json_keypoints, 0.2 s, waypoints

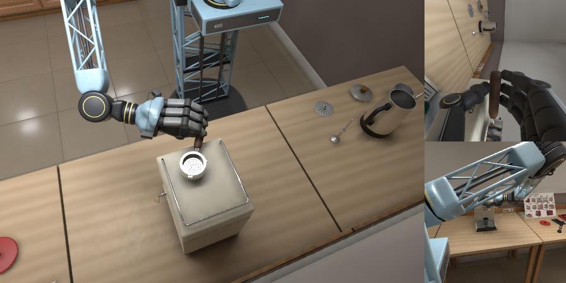R 631 -300 320, 42 89 -17, 9 15 98, 16, tips 0 -21 175, 30 19 178, 0 19 178, -30 18 177. Base. Camera 1026 -452 958, -45 23 -86, 35 93 6
{"arm": {"points": [581.4, -406.8, 341.1, 629.5, -302.4, 302.4, 632.9, -297.0, 338.3], "thumb": [0.0, -21.2, 175.2], "index": [30.3, 19.0, 177.9], "middle": [0.0, 18.6, 177.5], "ring": [-30.3, 18.0, 177.2]}, "base": [0.0, 0.0, 0.000]}

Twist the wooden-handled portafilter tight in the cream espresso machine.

{"arm": {"points": [549.3, -406.0, 351.9, 598.4, -300.6, 320.4, 600.3, -297.3, 341.9], "thumb": [0.0, 7.9, 160.8], "index": [30.3, 1.2, 171.1], "middle": [0.0, 3.1, 171.9], "ring": [-30.3, 3.4, 171.3]}, "base": [0.1, 0.0, 0.000]}
